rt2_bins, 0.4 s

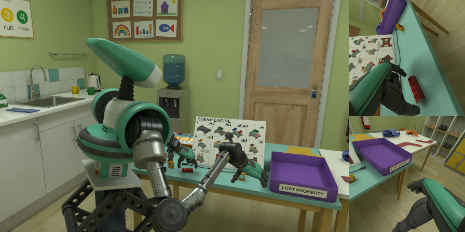R 461 -304 152, 18 38 -91, 90 -43 0, 96, tips 15 -12 123, 21 106 124, 4 106 125, -13 107 122, -28 104 102. L 451 153 32, 21 35 -91, -86 52 0, 54, tips 15 1 125, 15 -94 125, 6 -43 74, -10 -40 66, -22 -39 59. Base. Camera -267 -1037 655, 46 86 -23, 88 -47 1

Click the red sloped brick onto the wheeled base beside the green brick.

0 128 128 128 128 128 128 0 128 128 128 128 128 128 128 128 128 128 128 128 128 128 128 128 128 118 128 128 128 111 128 128 128 128 128 128 128 128 128 128 128 128 128 128 128 128 128 128
